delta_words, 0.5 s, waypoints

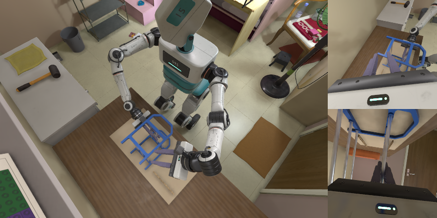R -31 1009 280, 66 34 -67, 72 0 70, 11. L -26 736 119, -68 71 19, 26 0 96, 34. Base. Camera 1162, 1 91 42, 100 -1 0

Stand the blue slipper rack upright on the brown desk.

R left 3 up 14 cw 1 tipright 1 close 10 B500500500
